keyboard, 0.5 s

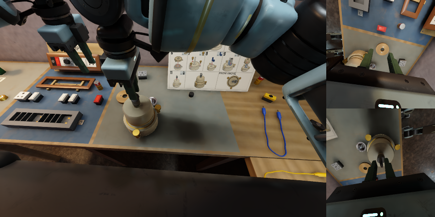R -86 237 222, -1 100 0, -6 0 -100, 22. L -257 220 333, -1 100 0, 4 0 100, 42. Base. Camera 1245, 0 82 57, 100 0 0

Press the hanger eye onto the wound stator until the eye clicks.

R> d61 r16 w51
